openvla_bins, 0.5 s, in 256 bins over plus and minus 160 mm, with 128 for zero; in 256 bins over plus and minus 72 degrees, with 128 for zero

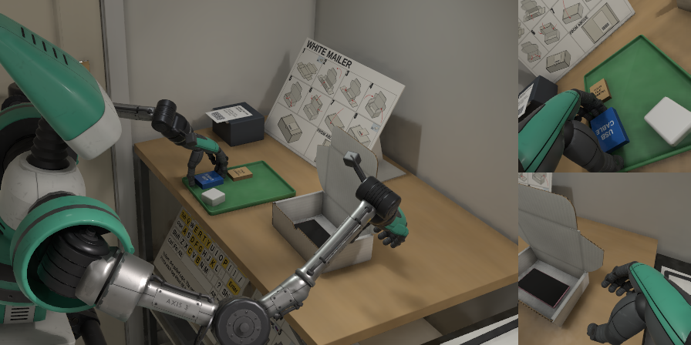R 217 126 1602, -37 57 73, 82 -17 55, 60, tips 15 9 124, 21 85 125, 4 85 125, -13 85 122, -28 87 109. L -134 13 2038, -1 87 49, -84 26 -47, 72, tips 15 -3 125, 21 -91 125, 4 -91 125, -12 -91 121, -28 -93 108. Base. Camera 1834, 2 -88 -48

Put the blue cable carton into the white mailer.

128 128 128 128 128 128 161 128 128 128 128 128 128 128 128 128 128 128 128 128 128 128 128 128 128 128 128 128 116 128 123 128 128 136 128 128 134 128 127 135 128 128 138 129 128 128 128
